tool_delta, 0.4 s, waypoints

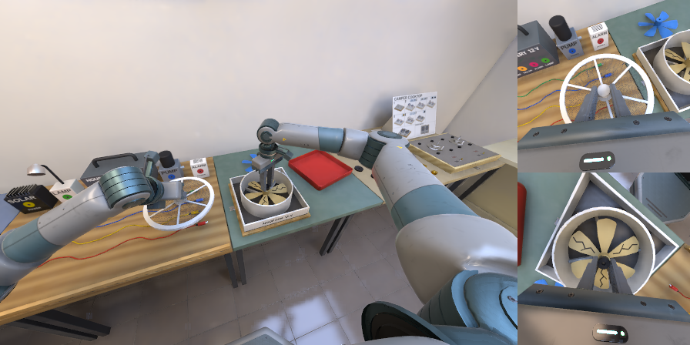R 35 534 533, 0 100 0, -71 0 -71, 29. L -283 455 407, -6 78 62, 100 0 9, 31. Camera 611, 0 65 76, 100 0 0

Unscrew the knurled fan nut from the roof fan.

R499500500500500486510 L500500500500500500490
